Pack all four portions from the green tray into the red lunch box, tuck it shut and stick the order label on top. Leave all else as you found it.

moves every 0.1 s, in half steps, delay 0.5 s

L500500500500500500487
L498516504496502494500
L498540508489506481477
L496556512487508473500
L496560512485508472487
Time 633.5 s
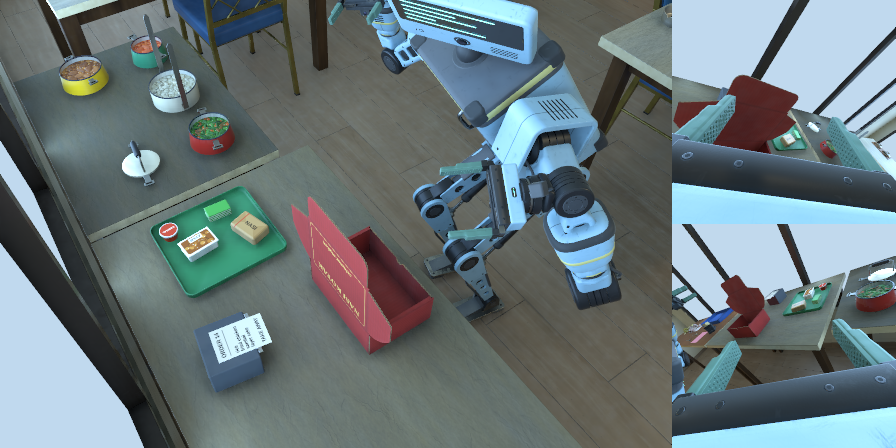C551 R507730612460512409413525542110e548798669 L547702421400507496494464593110e634768421

L496560512485508472500
L498560513485508472488
L498560513486508470500
L499560511486508470487
L499560511485508472500
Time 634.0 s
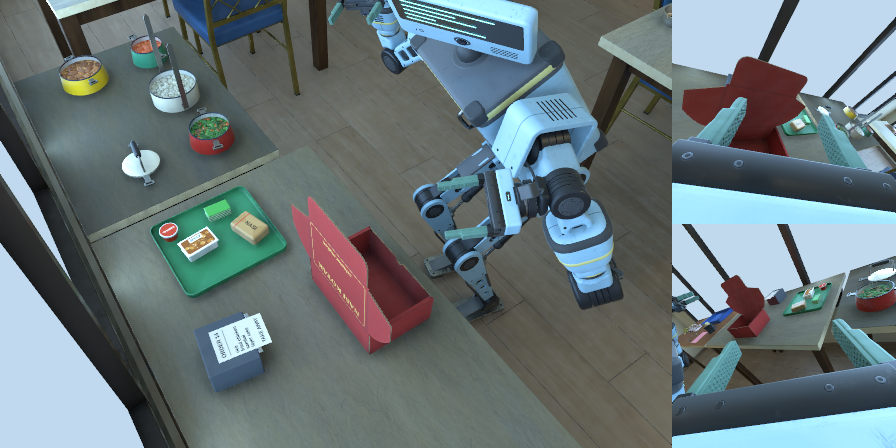C551 R507730612460512409413525542110e548798669 L547712423403523499493474596072e635768421

L499560511485508472488
L497560510485508472500
L500558509485508472500
L501542507488504479500
L501518503
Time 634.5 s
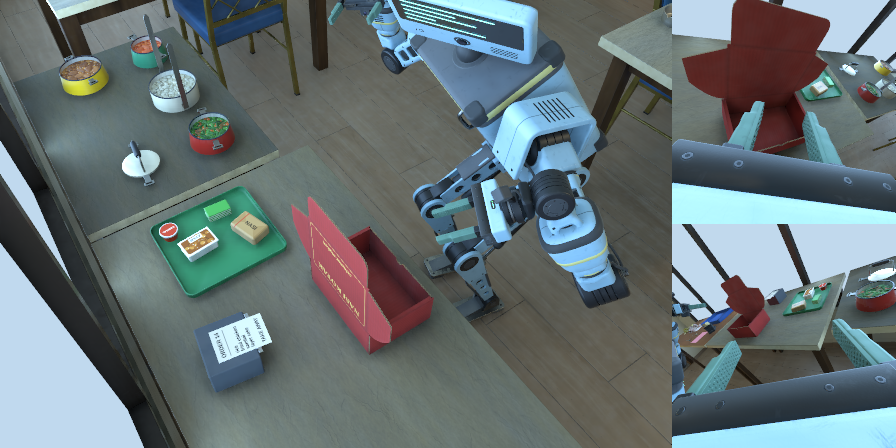C551 R507730612460512409413525542110e548798669 L546728426412548501495489599047e638766421

L500504500499500497500
hold
hold
B501501501
B503505503
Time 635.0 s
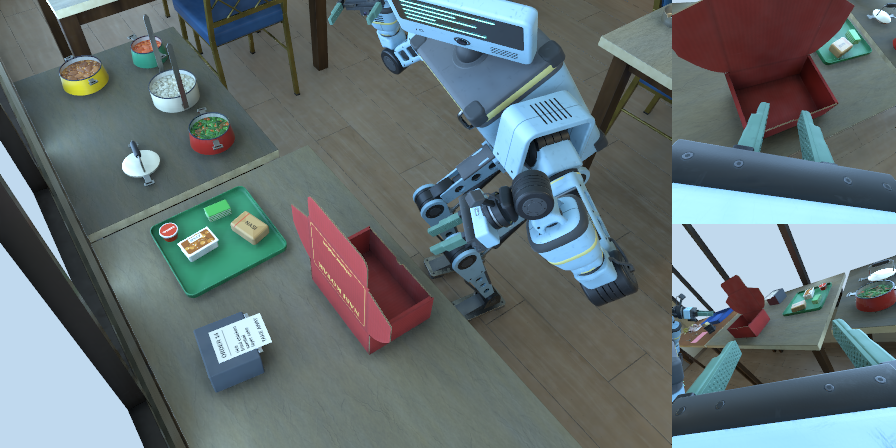C551 R507730612460512409413525542110e548798669 L546740428423564499499500600035e639762420

B505511506
B507516509
B510521512
B512526515
B514529517
B515532519
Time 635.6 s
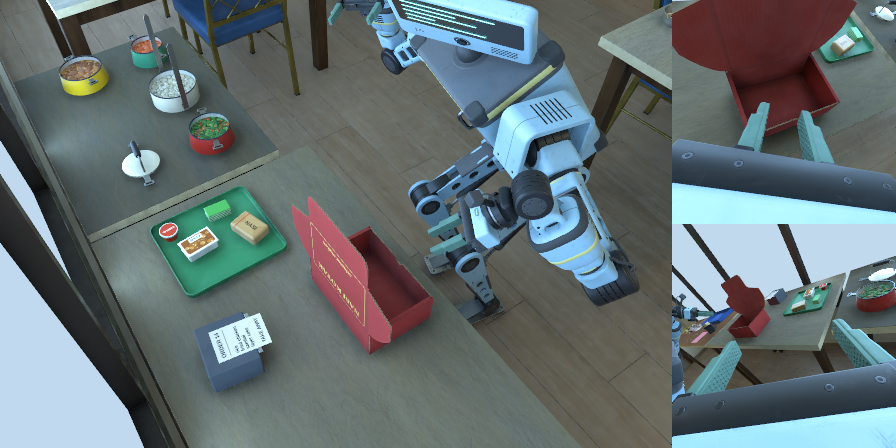C551 R506730610460512409413525541110e547798666 L547740427423564499499500600035e640762418

B516535521
B516537522
B517537522
B517537521
B517537521
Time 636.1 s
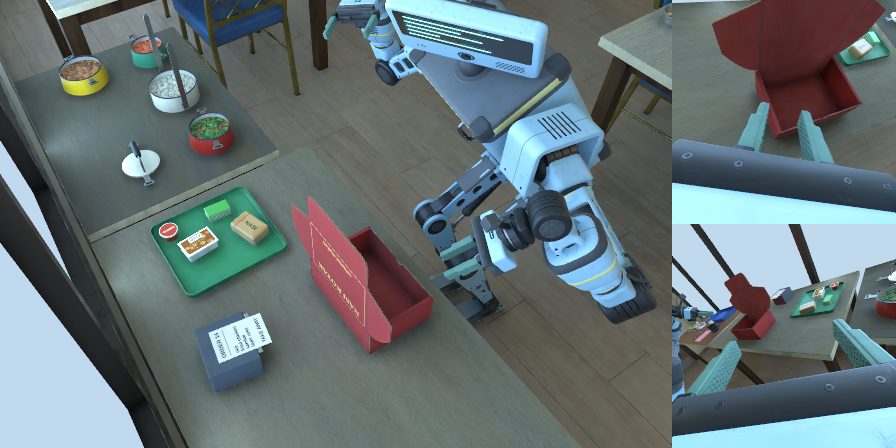C551 R503730590465512407410525537110e540798646 L553740409424564495493500600035e648762404

B516535521
B516533520
B514530518
B512527515
B510522513
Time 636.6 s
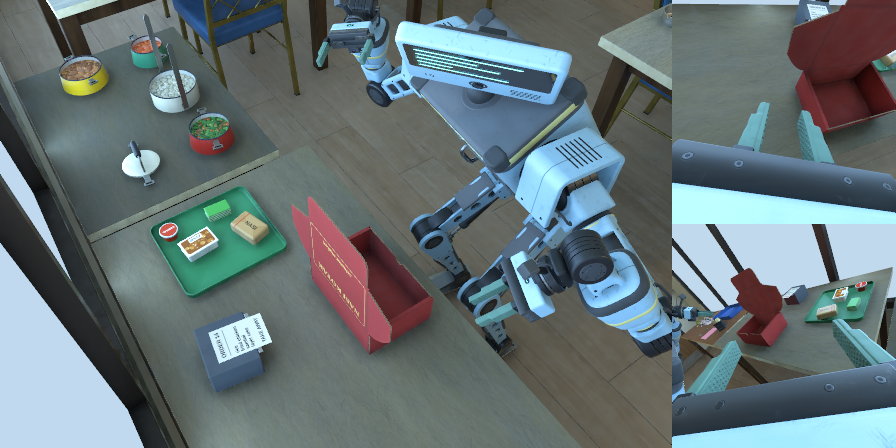C551 R500730559473512405408525529110e533798618 L564740382424564489485500599035e659762386

B508517510
B506512507
B504507504
hold
hold
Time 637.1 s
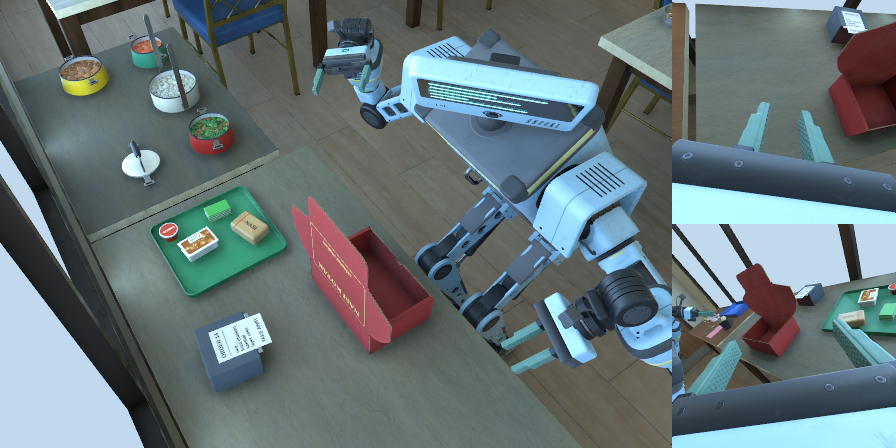C551 R500730533479512403406525523110e528798596 L576741361425564484479500598035e669762372

hold
hold
hold
R462516481506500501500
R425534462511500501500
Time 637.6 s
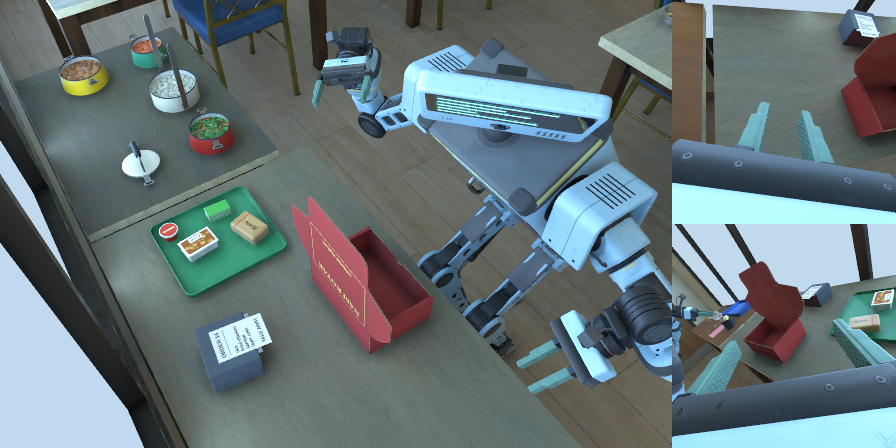C551 R500730526481512403406525521110e527798591 L579741355425564483477500597035e672762369

R411546449514502503500
R416550445516506504493
R421552438521512504500
R427556436523518503494
R431558432523522503500e466466505
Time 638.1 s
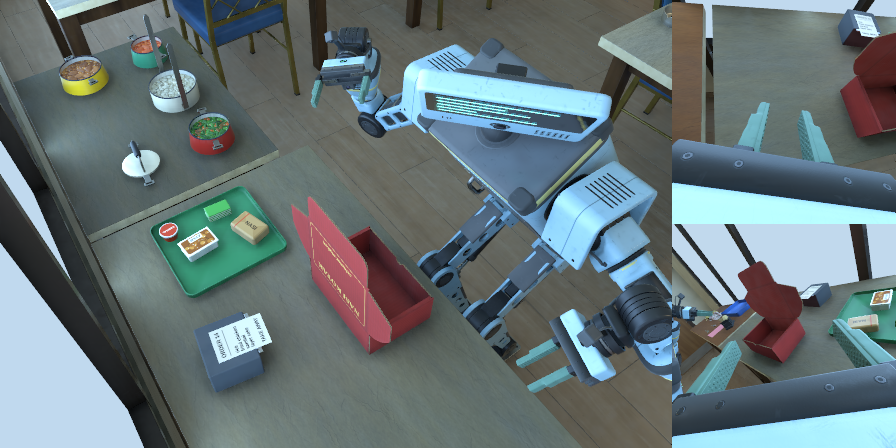C551 R494732524481514403406524522110e526797591 L579740356425564482477500597035e672762369

R436560432524524501496e458462499
R440558432525526499500e447456494
R442556433526528497494e437456478
R443552436526528497500e432464453
R439550438527528496495e433482428
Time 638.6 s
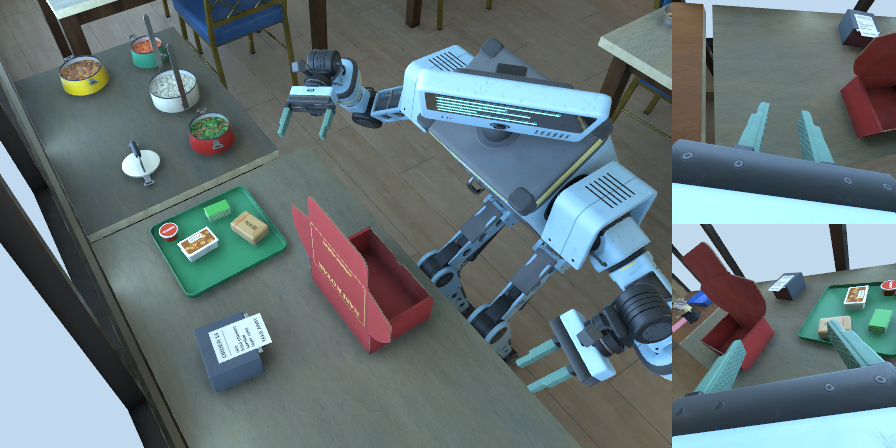C551 R473745507472530409408517534098e519789593 L579740356425564482477500597035e672762369

R435548438527526491500
R429546440526524488497
R423542444525522486500
R417538447525518486500
R411530453523514485500
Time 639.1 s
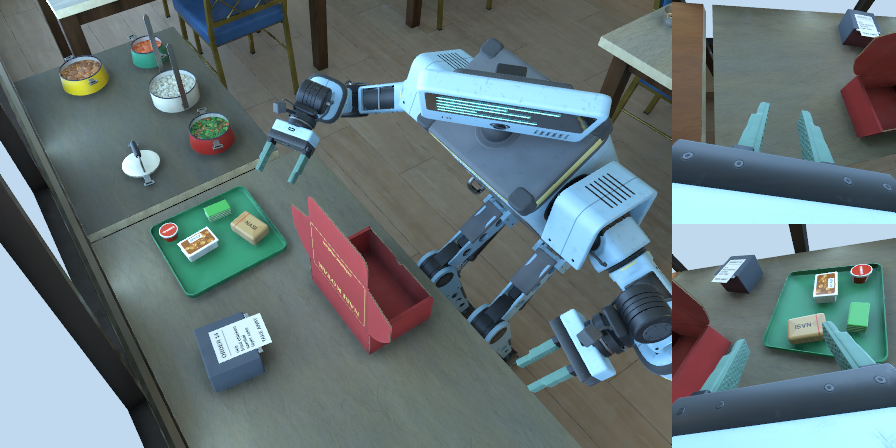C551 R457760489453550428419508558083e502780584 L579740356425564482477500597035e672762369

R409526459521510481500
R411520467518506482500
R416516471517502484500
R440510481512502490500
R473502491
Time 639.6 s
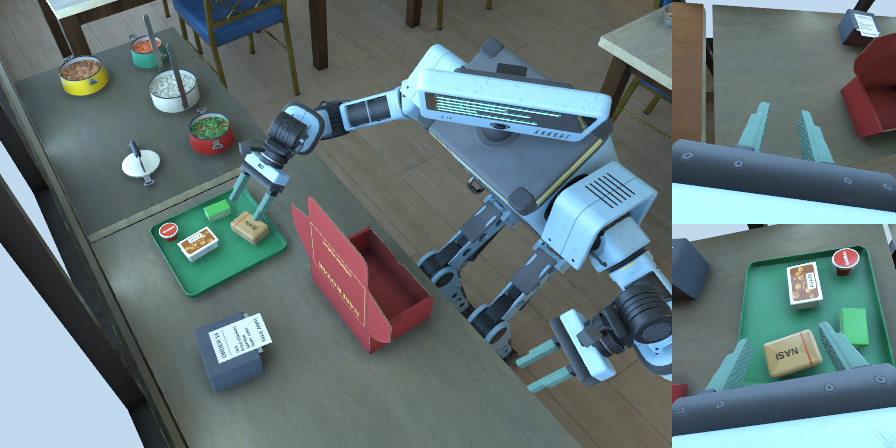C551 R437772474448571451432501574080e489776557 L579740356426564482477500597035e672762369

R495500497500500500500
R500498500
R500500500500500500496
R491514496
R480534490500502500496
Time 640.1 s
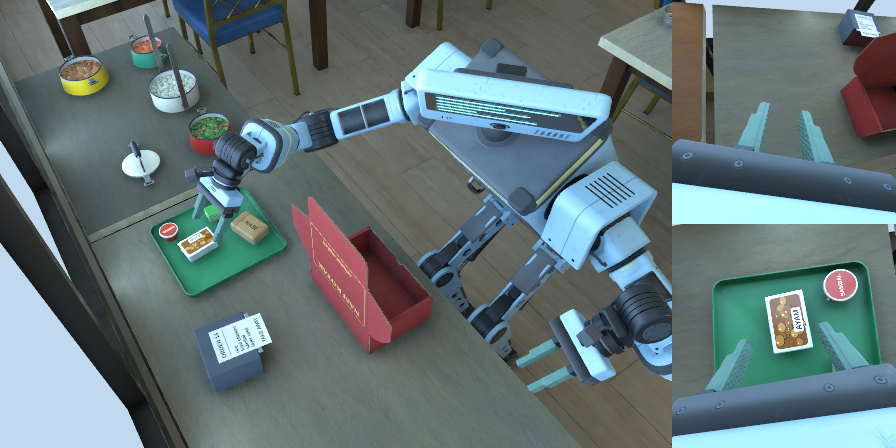C551 R417776467457583465436500577080e484766540 L579741356425564482477500597035e672762369

R477546488500504500496
R481542488500502500496
R484534487500500500496
R486530488500500500496
R491520491
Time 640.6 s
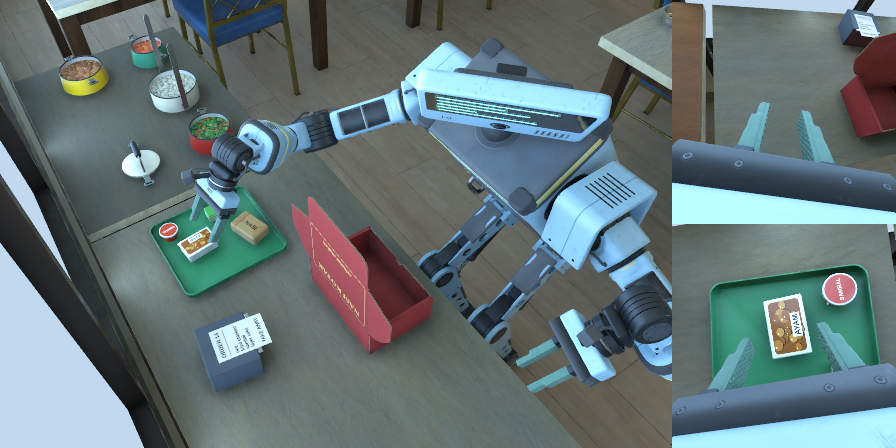C551 R416778466457583464436500577074e484767538 L579740356425564482477500597035e672762369

hold
R500502500
R500500500499500502496
hold
R499500502500500500496
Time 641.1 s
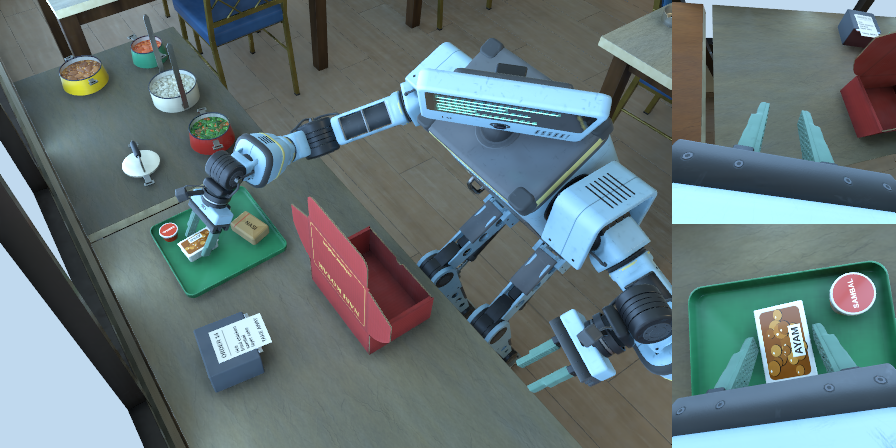C551 R411788463457583465437500577066e485768535 L579740356425564482477500597035e672762369

hold
R500500500500500500496
hold
R500500500500500500496
hold
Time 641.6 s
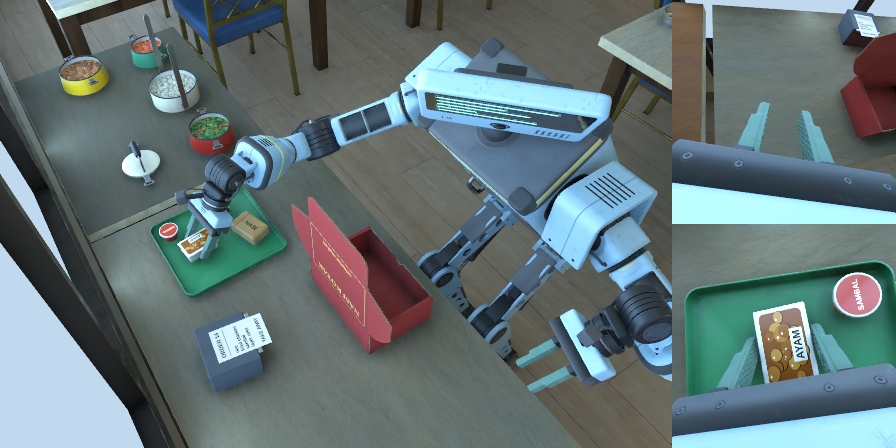C551 R410788462456583465437500578058e485768535 L579740356425564482477500597035e672762369

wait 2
R502474501
R504448502
R510430503500502500500
R520432505500504500500e495482497
R541430507500512500500
R565432508500518500500
